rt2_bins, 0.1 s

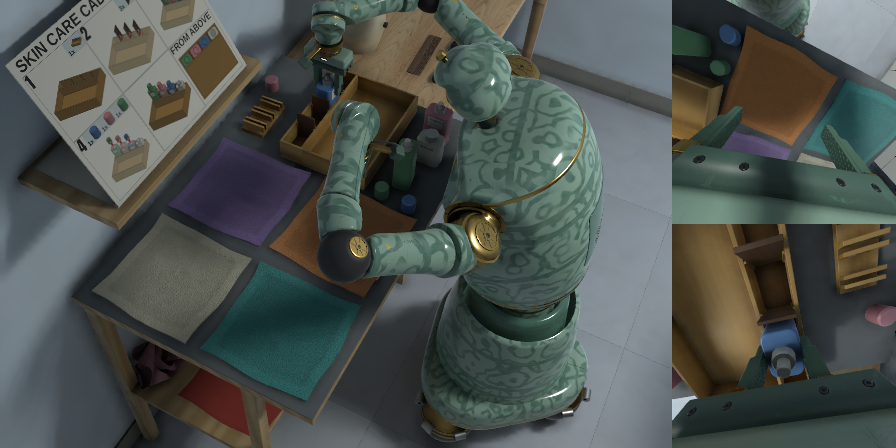R 588 -224 94, 0 1 -100, 99 -17 0, 43. L 406 162 187, 0 0 -100, 0 100 0, 110. Base. Camera 120 1198 1481, 18 -58 -79, -95 -31 1

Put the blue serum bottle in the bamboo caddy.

0 128 128 126 128 128 128 170 128 128 128 128 128 128 0 128 128 128
